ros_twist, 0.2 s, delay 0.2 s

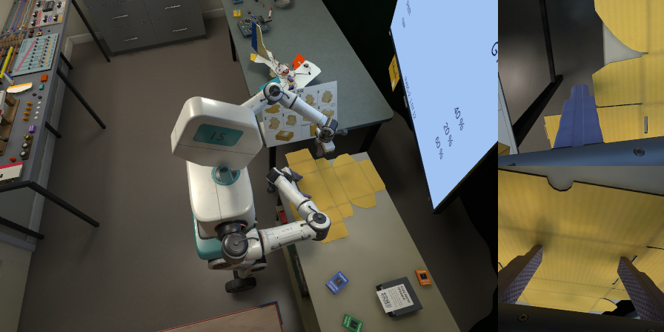R 421 76 19, 61 4 -79, -7 100 0, 104. L 557 245 25, 0 9 -100, 7 -99 -9, 0. Base. Camera 106 -502 1303, 5 51 -86, 98 -20 -7

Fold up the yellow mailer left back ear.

right_twist: {linear: {x: 0.000, y: 0.000, z: 0.000}, angular: {x: 0.00, y: 0.00, z: 0.00}}
right_gripper: {position: 0.104}
left_twist: {linear: {x: 0.004, y: -0.013, z: -0.058}, angular: {x: 0.00, y: 0.00, z: 0.00}}
left_gripper: {position: 0.000}
cmd_vel: {linear: {x: 0.000, y: 0.000}, angular: {z: 0.00}}
